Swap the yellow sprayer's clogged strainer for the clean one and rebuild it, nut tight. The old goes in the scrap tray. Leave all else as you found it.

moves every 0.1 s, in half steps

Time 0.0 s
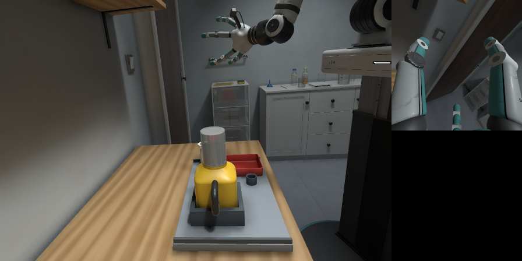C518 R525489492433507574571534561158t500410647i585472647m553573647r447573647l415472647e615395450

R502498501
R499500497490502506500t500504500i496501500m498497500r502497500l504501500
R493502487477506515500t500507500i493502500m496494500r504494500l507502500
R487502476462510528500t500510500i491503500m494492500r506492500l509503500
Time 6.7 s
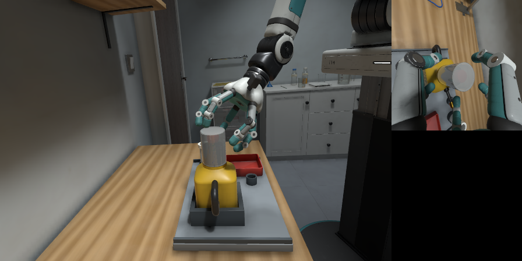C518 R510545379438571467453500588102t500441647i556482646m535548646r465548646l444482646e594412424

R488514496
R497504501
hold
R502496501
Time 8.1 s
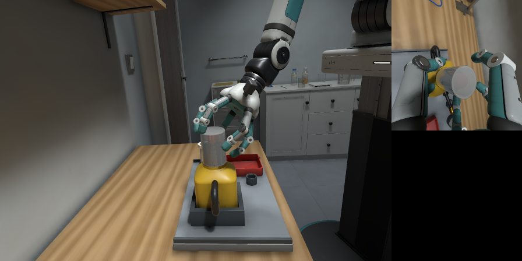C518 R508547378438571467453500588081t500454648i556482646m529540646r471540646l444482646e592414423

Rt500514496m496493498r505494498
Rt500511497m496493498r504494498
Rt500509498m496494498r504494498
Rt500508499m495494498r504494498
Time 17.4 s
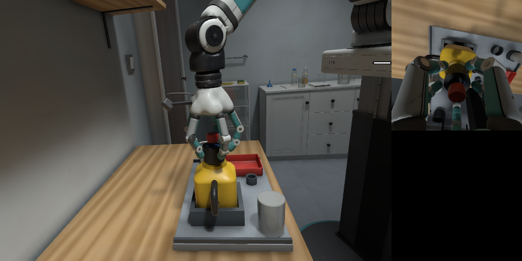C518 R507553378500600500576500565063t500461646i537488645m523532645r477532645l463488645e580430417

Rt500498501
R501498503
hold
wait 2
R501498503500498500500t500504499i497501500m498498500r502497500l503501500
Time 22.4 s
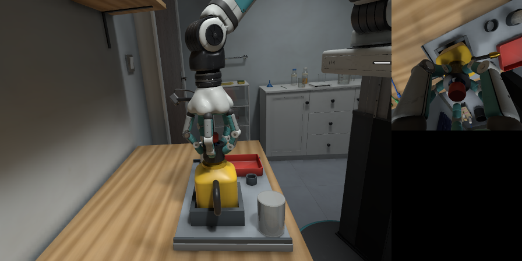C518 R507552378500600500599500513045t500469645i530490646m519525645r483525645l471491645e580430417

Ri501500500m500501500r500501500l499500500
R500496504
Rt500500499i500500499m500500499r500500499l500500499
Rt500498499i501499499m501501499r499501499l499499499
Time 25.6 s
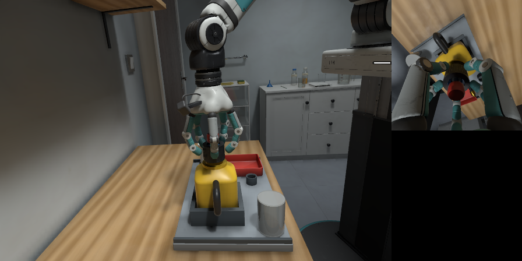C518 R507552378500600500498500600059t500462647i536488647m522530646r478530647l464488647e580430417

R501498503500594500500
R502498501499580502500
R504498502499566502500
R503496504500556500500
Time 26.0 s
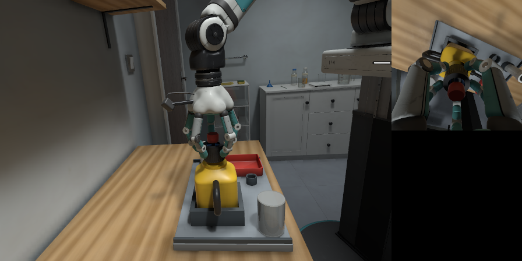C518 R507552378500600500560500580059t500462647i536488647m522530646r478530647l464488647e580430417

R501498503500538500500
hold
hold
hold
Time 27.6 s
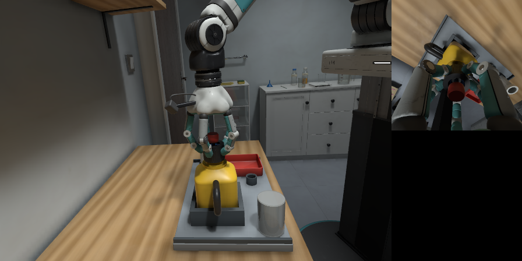C518 R507552378500600500537500593045t500470646i528491646m517525646r482526646l470490646e580430417

R501496503500392500500l536514476
R503496504500392500500
R503496504500392500500
R503496504500392500500
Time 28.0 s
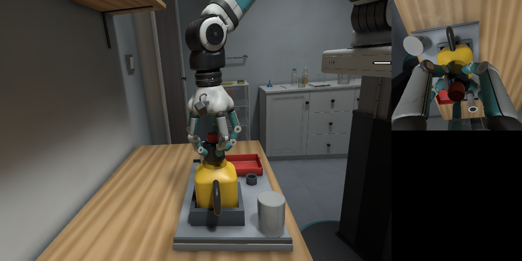C518 R507552378500600500452500588045t500470645i528491646m518525646r482526646l470490646e580430417

R501496503500392500500
R500496504500392500500
R500496504500392500500
R500496504500394500500
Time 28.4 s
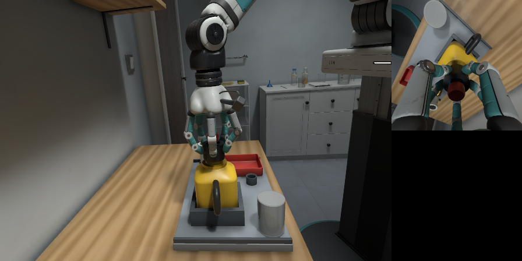C518 R507552378500600500404500527045t500470645i528491646m518524646r482526646l470490646e580430417

R500496504500394500500
R500496504500392500500
R500496504500392500500
R501496503500392500500i465510477r521467476l536514476
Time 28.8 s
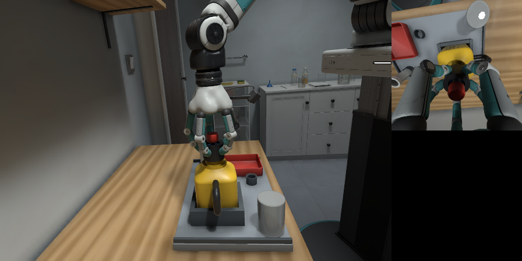C518 R507552378500600500413500451045t500470645i528491646m518525646r482526646l470490646e580429417

R501498503500392500500
R501498503500392500500
R501496503500392500500
R501496503500392500500
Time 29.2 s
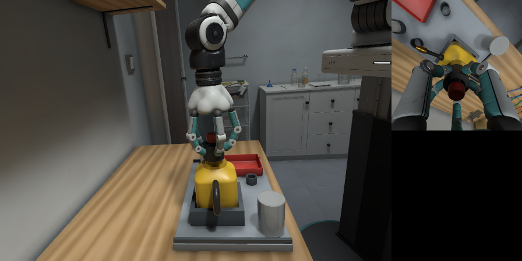C518 R507552378500600500474500403045t500470645i528491646m518525646r482526646l470490646e580430417

R501496503500392500500
R501496503500392500500
R501496503499392502500
R501496503499394502500
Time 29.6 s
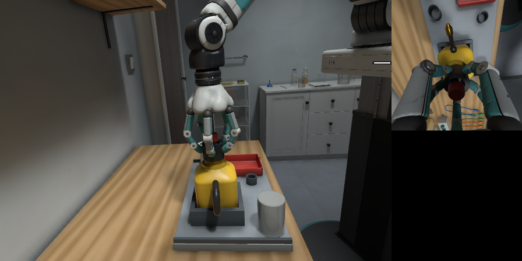C518 R507551378500600500550499414045t500470645i528491646m518525646r482526646l470490646e580429417

R501496503502394501500
R501496503502392501500m478471478l536515476
R502496501500392500500
R501496503500404500500
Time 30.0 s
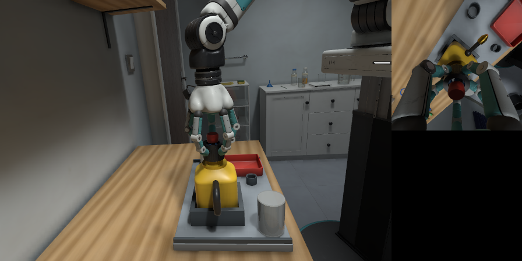C518 R507551378500600500597500474045t500470645i528491646m517525646r482526646l470490646e580430417

R501496503499420502500
R501498503499450502500
R501498503500480500500
R501496503500496500500
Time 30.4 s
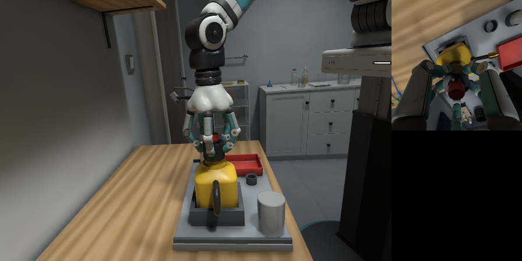C518 R507551378500600500599500513045t500470645i528491646m517525646r482526646l470490646e580430417

hold
Rt500522489i469508482m481475482r518470480l532513480
R501496503500502500500t500510496i486504494m491489494r508486494l515506494
R501496503500504500500t500499500i500500501m500500501r500500501l501500500
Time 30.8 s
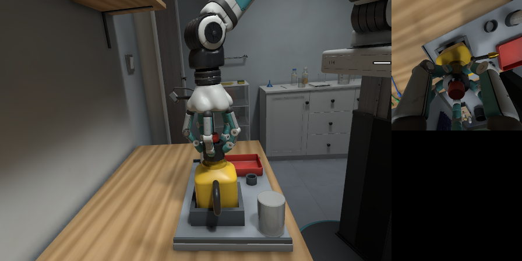C518 R506551378501600500599499513046t500470646i528491646m518525646r481526647l470490646e580430417

Ri501500500m500501500r500501500l499500500
hold
Rt500500499i500500499m500500499r500500499l500500499
Rt500498499i501499499m501501499r499500499l499499499
Rt500496499i503499499m502503499r498502499l497499499
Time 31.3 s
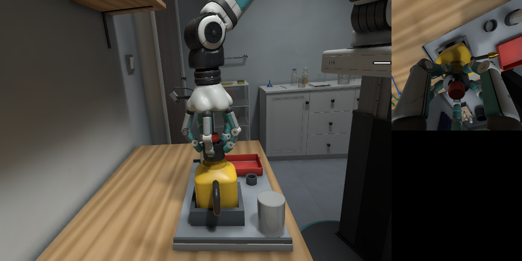C518 R506551378501600500599499512052t500467645i531490646m519528646r480529646l467489646e580430417

R504496502499502502500t500496501i503499500l497499500
R504496502499524502500t500499500m501501500
R503498504500550500500t500499501i503499501m501501501
R501498503500576500500t500499501m501501501r499501501
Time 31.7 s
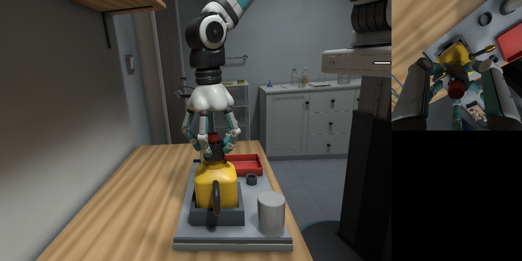C518 R507551378500600500599500487057t500464646i534489646m521530646r479530646l465489646e581429417

R501498503500596500500t500498501m501501501
R502498501500606500500i502499500l499500500
R502498501500608500500
R501498503500608500500m501500500
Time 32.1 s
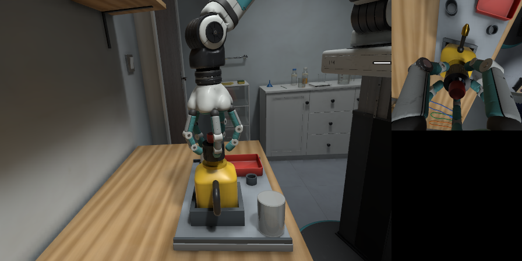C518 R507551378500600500562500422060t500463646i536489646m522531647r478531647l464489646e581429417

R501496503500608500500
R501496503500608500500
R503498504500606500500
R503498504500606500500
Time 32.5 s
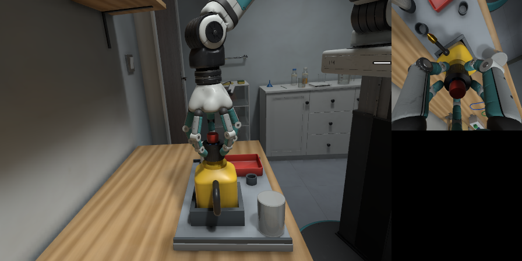C518 R507551378500600500488500401060t500463646i536488646m522530647r478531647l464489646e581429417

R501498503500608500500
R502498501500608500500
R504498502500608500500
R503498504499608502500
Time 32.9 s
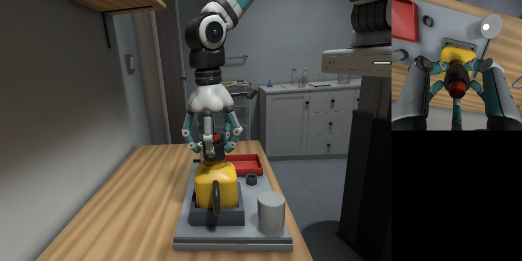C518 R507551378500600500421500439060t500463646i536488646m522530647r478531647l464489646e581429417

R501498503499608502500
R501498503500606500500
R501498503498606499500
R501498503500608500500
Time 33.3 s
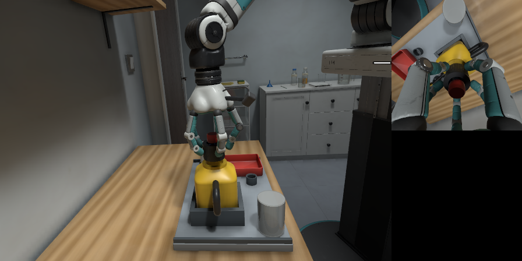C518 R507551378500600500401500513060t500463646i536488646m522530647r478531647l464489646e581429417

R501496503500608500500
R502496501500608500500
R503498504499608502500
R503498504499606502500
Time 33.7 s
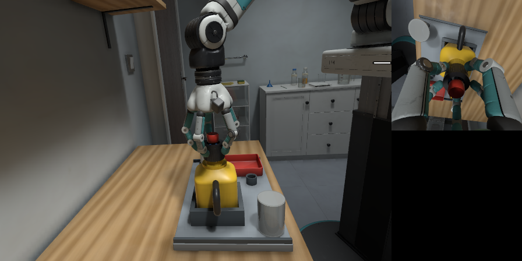C518 R507551378500600500432500573060t500463646i536488646m522530647r478531647l464489646e581429417

R501498503500606500500
R502498501500608500500
R502498501500608500500
R503498504500608500500
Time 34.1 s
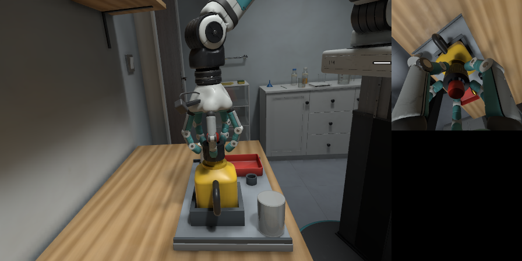C518 R507551378500600500514500599060t500463646i536488646m522530647r478531647l464489646e581429417

R501498503499598502500
R503498504499582502500
R502496501500568500500
R501496503500560500500
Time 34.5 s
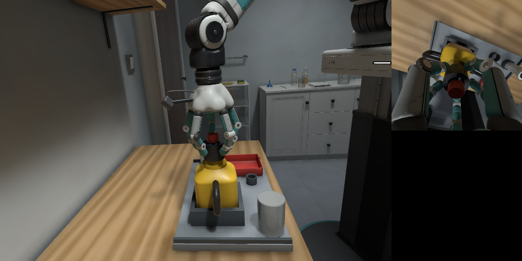C518 R507551378500600500566500575060t500463646i536488646m522530647r478531647l464489646e581429417

R501498503500542500500
hold
hold
Rr500499500
R502498501500498500500t500503500i497501500m498497500r502496500l503501500
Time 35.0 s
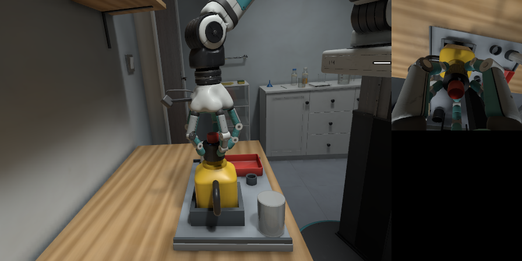C518 R507551378500600500576500565059t500463646i536488646m522530647r478531647l464489646e581429417

R502498501500496500500t500505500i494502500m497496500r503495500l506502500
Ri496501500m497496500r503495500l504501500
Rt500505500i496501500m497496500r504495500l504501500
R503500504t500505500i496501500m497496500r501499499l504501500
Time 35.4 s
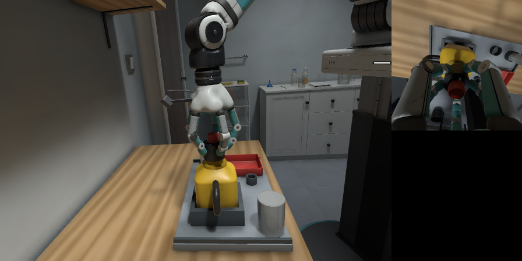C518 R507551378500600500575500567049t500468647i531490646m520526647r481527647l468490647e581429417

R503500504500496500500t500499500i496501500m499500500l499500500
R501500503500484500500t500506498i493502498m495493497r506492497l507502498
R501500503500468500500t500517493i480507490m486481489r515479489l522507490
R503498504500446500500t500526486i468510480m480471479r523470479l534511480
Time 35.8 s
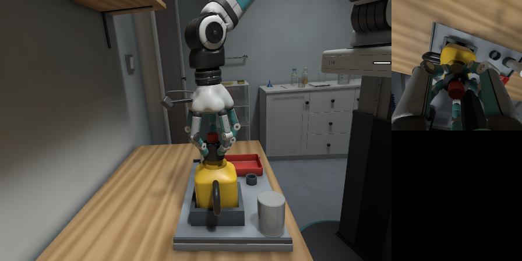C518 R507551378500600501562499578046t500469647i529491646m518525646r481525646l470490646e580430417

R503498504500426500500t500528484i465511477m478468476r524468475l536513476
R501496503498410499500t500527485i466511478m479469477r523469476l535512477
R501496503498398499500t500527485r524468476
R501496503499392502500i466511478
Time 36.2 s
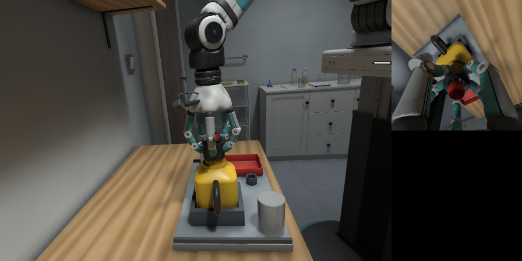C518 R507551378500600500499500600045t500470646i529490646m518525646r482525646l471490646e580430417

R501496503499392502500m479468476l535512477
R501496503500392500500
R501496503500392500500
R501496503500392500500
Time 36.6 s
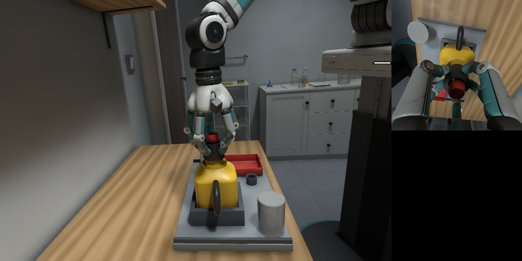C518 R507551378500600500428500570045t500470646i529490646m518525646r482525646l471490646e581429417

R501496503500394500500
R501496503500392500500
R501496503500392500500
R501496503500392500500
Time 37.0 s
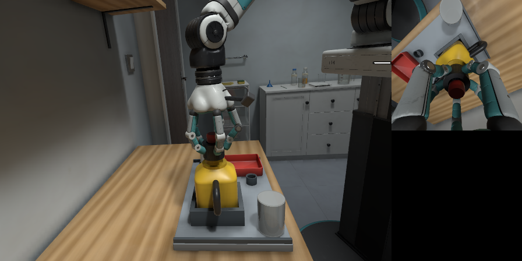C518 R507551378500600500400500508045t500470646i529490646m518525646r482525646l471490646e581429417

R501496503500392500500
R501496503500392500500
R501496503500392500500i466512477l534513477
R501496503500392500500
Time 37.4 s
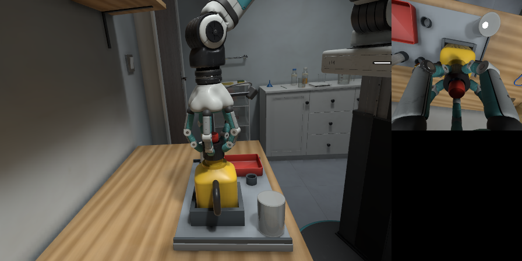C518 R507551378500600500431500427045t500470646i529490646m518525646r482525646l471491646e581429417

R501496503500394500500
R501496503500394500500
R501496503500392500500
R501496503500392500500
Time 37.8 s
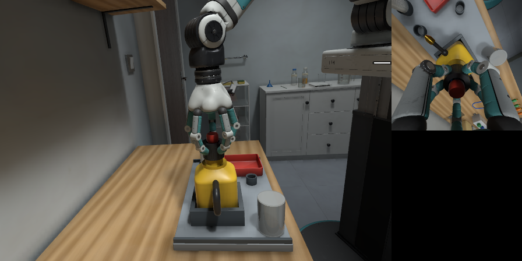C518 R507551378500600500493500400045t500470646i529490646m518525646r482525646l471491646e581429417

R501496503502392501500
R501496503501394503500
R503496504499410502500
R503496504500432500500
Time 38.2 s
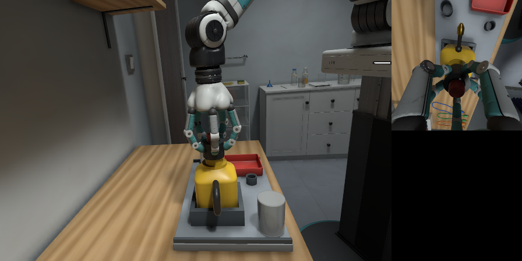C518 R507550378500600500562500422045t500470646i529490646m518525646r482525646l471491646e581429417

R501490503500462500500
R501482503
R503476504500498500500i466513477m479468476r522468476l535511478
R503476504
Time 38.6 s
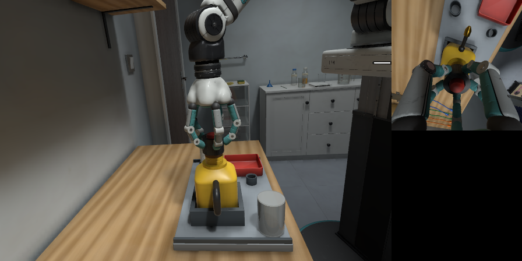C518 R507547378500600500575500433045t500470646i529490646m518525646r482525646l471491646e582427418

R502482501
hold
R501496503
hold
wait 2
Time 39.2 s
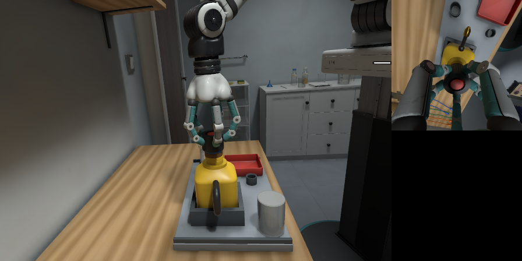C518 R507545378500600500575500433045t500470646i529490646m518525646r482525646l471491646e582427418

R504478502
R504456502
R509436504
R516432508500498500500
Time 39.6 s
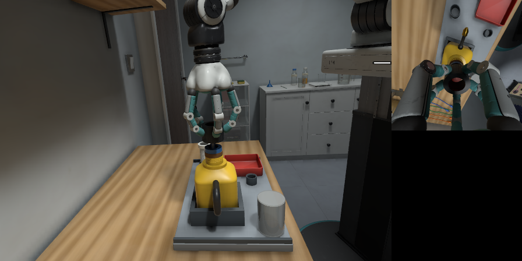C518 R507538378500600500575500433045t500470646i529490646m518525646r482525646l471491646e585422420

R528446512500496500500
R539470515500496500500
R554502522500494500500
R567528527501494498500
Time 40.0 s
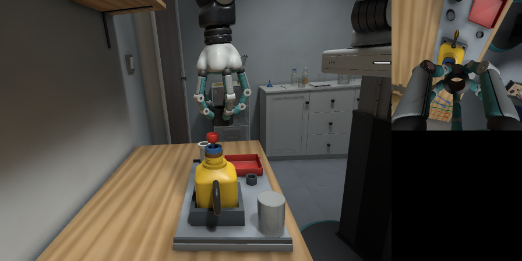C518 R515531381500600500577500436045t500470646i529490646m518525646r482525646l471491646e592414423

R573554528501492498500
R572572527500492500500
R565588526500492500500i466514477l534512477
R556594523500492500500
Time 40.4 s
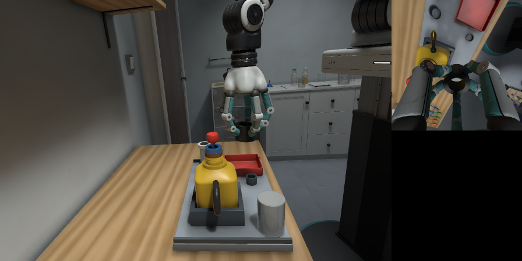C518 R528544386500600500580500440045t500470646i529490646m518525646r482525646l471491646e594413422

R548598520500492500500
R541600516500492500500
R533604514500492500500
R525602512498494499500
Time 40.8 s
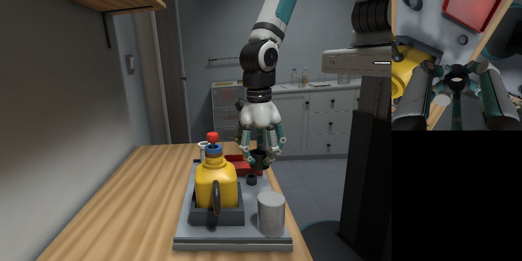C518 R538568390500600501584500445045t500470646i529491646m518525646r482525646l471491645e587421418

R516588508498496499500
R509570504499496502500
R504550502
R503536504
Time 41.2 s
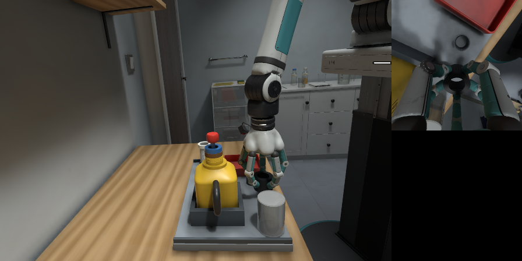C518 R540585391500600500585500448045t500470646i529491646m518525646r482525646l471491645e581431414

R501526503
R501522503
R502512501
R502504501
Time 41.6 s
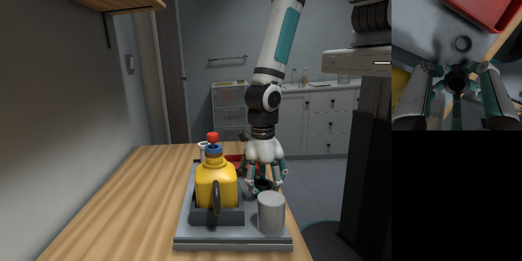C518 R540590391500600500585500448045t500470646i529491646m518525646r482525646l471491645e579435413

hold
R501500503
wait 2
R501500503500504500500t500515494i481508491m489482491r512482491l519507491
R501500503500506500500t500501500i499500500m500499500r500499500l501500500
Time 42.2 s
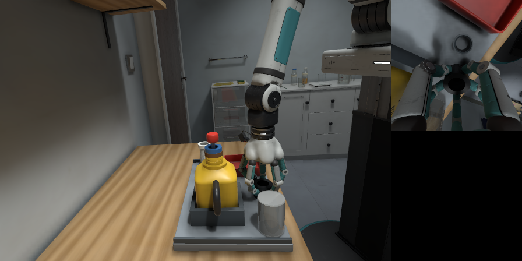C518 R540590391500600500585500448045t500470646i529491646m518525646r482525646l471491645e579435413

Rt500499500i501500500m500501500r499500500l499500500
hold
Rt500500499m500500499r500500499
Rt500499500i500500499l500500499
Rt500496500i504499500m503503500r498504500l496499500
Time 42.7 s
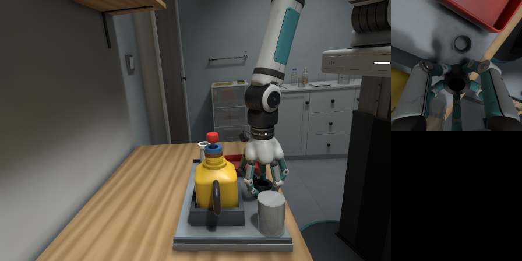C518 R540590391500600500584500446050t500467646i531490646m519527646r480527646l469490646e579435413

Rt500494500i505498500m503504500r497505500l495498500
Ri505498501r497504500l495498501
R502494501t500498500i502499500l498499500
R502482501i501500500l499500500
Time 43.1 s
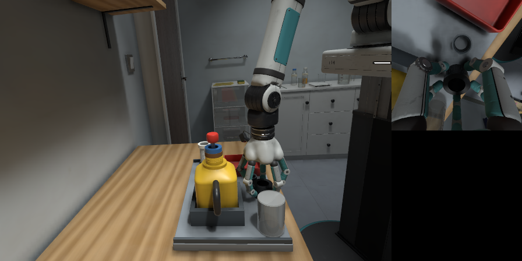C518 R540590391500600500584500446061t500462646i536488646m522531646r477531646l464488646e579435413

R501464503r500499500
R501440503
R497420501
R492404498
